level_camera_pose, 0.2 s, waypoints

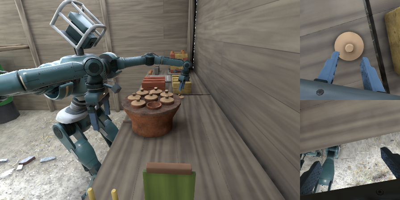R -203 301 555, 0 100 0, -10 0 -99, 110. L 247 436 1289, -16 98 11, 58 0 82, 40. Base. Camera 527, -2 38 92, 100 5 0
R449575389500600500490500401110 L562609572484598511558500582040 B500500500

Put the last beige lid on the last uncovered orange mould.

L560615573484598512558499582040
